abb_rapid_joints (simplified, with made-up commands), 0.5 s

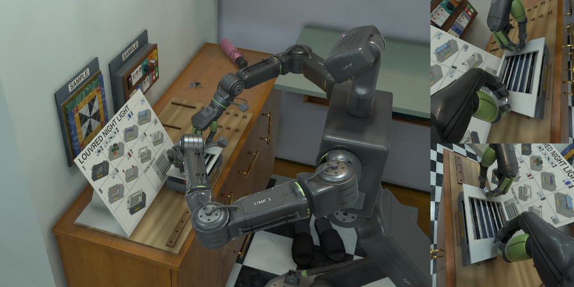R joints 79 53 -85 108 77 -48 9, 492 -133 96, 3 5 -100, 66 75 6, 0, tips 24 45 121, 23 55 124, 6 59 124, -10 43 56, -22 42 51. L joints 76 34 -80 101 70 -56 14, 504 23 95, 3 -4 -100, -59 81 -5, 15, tips 14 -31 124, 23 -61 125, 5 -61 125, -10 -43 55, -22 -42 51. Torso joints 355. Base. Camera 60 1225 1181, 22 -76 -61, -96 -29 2
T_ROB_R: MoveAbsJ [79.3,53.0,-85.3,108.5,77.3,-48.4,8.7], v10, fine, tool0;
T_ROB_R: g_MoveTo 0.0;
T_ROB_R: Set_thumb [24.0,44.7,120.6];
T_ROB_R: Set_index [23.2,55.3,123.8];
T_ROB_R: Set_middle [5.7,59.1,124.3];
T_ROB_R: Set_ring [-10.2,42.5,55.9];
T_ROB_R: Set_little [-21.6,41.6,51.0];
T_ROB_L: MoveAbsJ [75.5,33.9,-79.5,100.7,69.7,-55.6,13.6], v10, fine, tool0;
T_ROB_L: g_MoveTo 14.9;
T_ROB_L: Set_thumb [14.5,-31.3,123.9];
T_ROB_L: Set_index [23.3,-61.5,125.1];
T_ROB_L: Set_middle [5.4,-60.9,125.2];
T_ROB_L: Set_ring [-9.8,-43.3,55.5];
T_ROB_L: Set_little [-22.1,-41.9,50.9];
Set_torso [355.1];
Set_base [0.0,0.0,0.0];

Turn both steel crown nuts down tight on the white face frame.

T_ROB_R: MoveAbsJ [78.7,52.1,-84.0,102.6,89.7,-49.5,-11.0], v50, fine, tool0;
T_ROB_R: g_MoveTo 26.9;
T_ROB_R: Set_thumb [15.3,25.1,123.9];
T_ROB_R: Set_index [23.5,69.3,125.1];
T_ROB_R: Set_middle [5.9,68.9,125.1];
T_ROB_R: Set_ring [-10.1,41.3,63.0];
T_ROB_R: Set_little [-20.6,39.6,57.0];
T_ROB_L: MoveAbsJ [75.5,33.8,-79.6,100.4,69.7,-55.7,13.5], v10, fine, tool0;
T_ROB_L: g_MoveTo 0.0;
T_ROB_L: Set_thumb [17.8,-56.3,115.0];
T_ROB_L: Set_index [21.4,-47.5,120.1];
T_ROB_L: Set_middle [5.7,-48.0,119.3];
T_ROB_L: Set_ring [-9.9,-42.9,55.6];
T_ROB_L: Set_little [-21.5,-41.2,51.1];
Set_base [-0.2,-0.2,0.0];
